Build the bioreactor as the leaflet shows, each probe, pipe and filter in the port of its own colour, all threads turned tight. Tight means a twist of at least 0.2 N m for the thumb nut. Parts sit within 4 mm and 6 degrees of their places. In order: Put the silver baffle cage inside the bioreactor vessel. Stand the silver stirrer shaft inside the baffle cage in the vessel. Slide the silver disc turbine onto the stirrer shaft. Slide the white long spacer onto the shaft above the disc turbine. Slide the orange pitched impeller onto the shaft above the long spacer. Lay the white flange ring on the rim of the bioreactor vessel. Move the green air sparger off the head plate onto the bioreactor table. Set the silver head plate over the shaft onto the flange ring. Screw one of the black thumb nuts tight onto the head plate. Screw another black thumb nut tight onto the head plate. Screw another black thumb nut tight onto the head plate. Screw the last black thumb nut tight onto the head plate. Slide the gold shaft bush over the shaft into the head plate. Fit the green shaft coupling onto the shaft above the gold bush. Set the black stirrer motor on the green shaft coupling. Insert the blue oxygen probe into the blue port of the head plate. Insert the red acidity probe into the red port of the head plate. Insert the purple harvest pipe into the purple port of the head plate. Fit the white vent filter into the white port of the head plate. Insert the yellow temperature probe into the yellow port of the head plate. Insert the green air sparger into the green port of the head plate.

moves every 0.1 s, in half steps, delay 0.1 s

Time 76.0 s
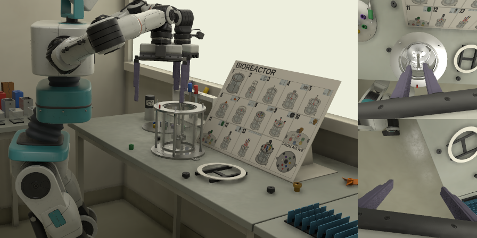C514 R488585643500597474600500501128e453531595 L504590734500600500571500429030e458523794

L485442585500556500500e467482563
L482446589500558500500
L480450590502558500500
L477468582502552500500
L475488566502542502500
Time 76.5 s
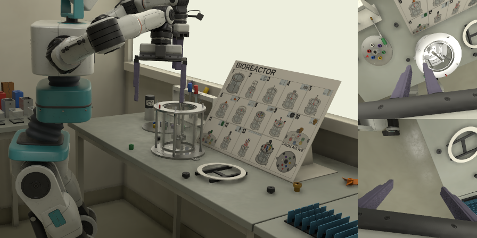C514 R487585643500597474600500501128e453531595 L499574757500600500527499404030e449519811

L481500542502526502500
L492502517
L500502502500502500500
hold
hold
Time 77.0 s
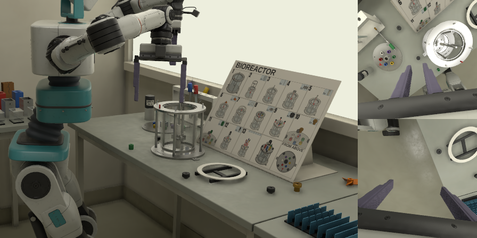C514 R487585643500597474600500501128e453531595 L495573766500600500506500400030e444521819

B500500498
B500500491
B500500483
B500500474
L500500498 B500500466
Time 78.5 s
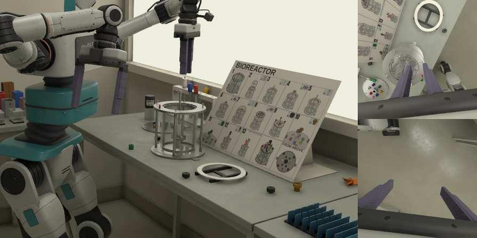C514 R440585604488597478588500452128e391531578 L508572707500600500456500410030e487521781

B500500420
B500500421
B500500424
B500500427
L500500500 B500500430
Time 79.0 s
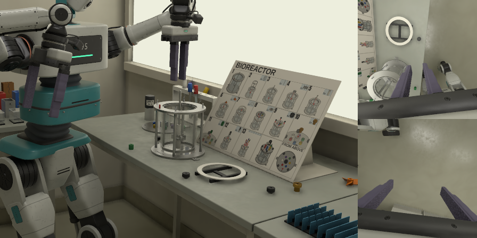C514 R405585593482597482569500428128e350531584 L500572671500600500431500427030e503521748

B500500434
B500500440
B500500447
R502500500 B500500454
B500500461
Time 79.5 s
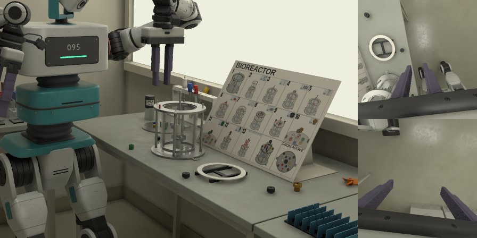C514 R376585593478597487551500414128e319531597 L487572647500600500416500445030e508521719

B500500469
L502500502 B500500477
R502500500 B500500485
hold
B504500499
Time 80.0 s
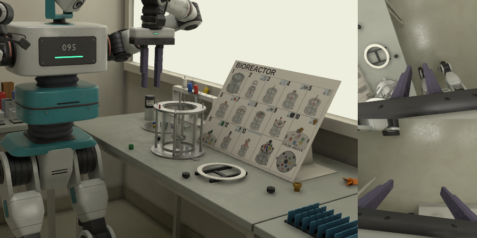C514 R365585594477597489542500409128e307531605 L481572638500600500411500453030e508521706

B511500501
B519500500
R502500496 B527500500
B535500500
B542500500
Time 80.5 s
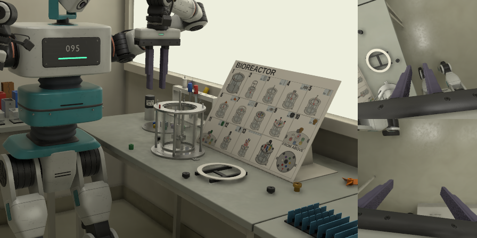C514 R371585586477597489542500409128e312531599 L486572630500600500412500453030e512521700

B548500500
B553500500
B558500499
B562500499
B565500500
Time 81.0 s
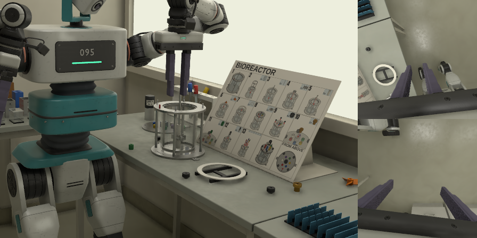C514 R388585563477597489542500409128e327531576 L503572606500600500411500453030e528521677

B568500500
B569500500
B569500500
B568500500
B567500500
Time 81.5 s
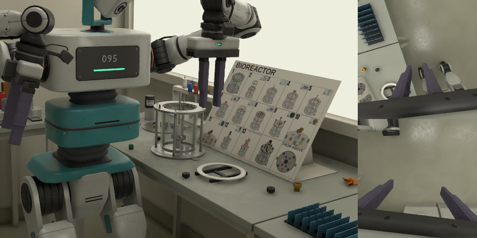C514 R410585531477597489542500409128e349531546 L525572575500600500411500453030e550521646

B564500500
B561500500
L500500502 B556500500
B551500500
B545500500
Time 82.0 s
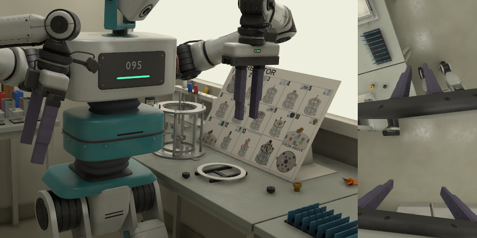C514 R429585503477597489542500409128e369531517 L545573547500600500411500453030e570521618

B539500500
B532500500
B524500500
B516500500
B507500500
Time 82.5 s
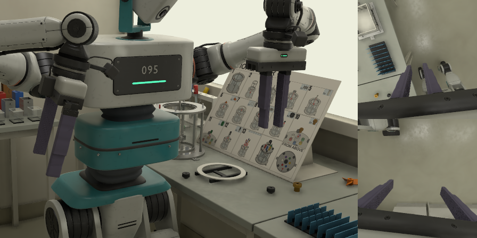C514 R440585488476597489542500409128e381531500 L555573532500600500411500453030e582521601

B501500505
B500500518
R502500500 B500500536
L504502500 B500500551
B500500560
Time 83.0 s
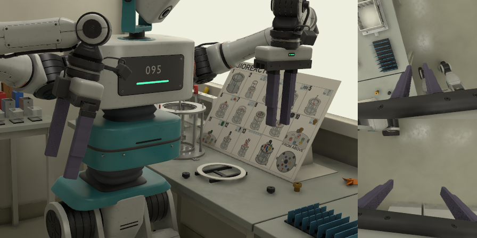C514 R450585486478597488549500413128e388531494 L561573539500600500415500447030e583521606

B501500562
B501500559
L500500500 B500500550
B500500536
L498498500 B500500519
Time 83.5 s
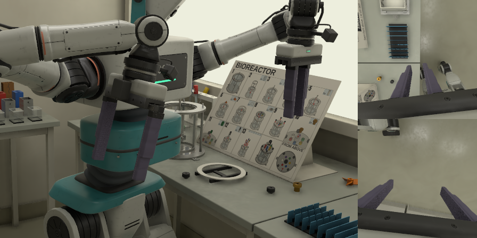C514 R476585486480597483567500425128e415531481 L574573562500600500429499430030e580521633

hold
R498502500 L498500496
R498500500
hold
hold
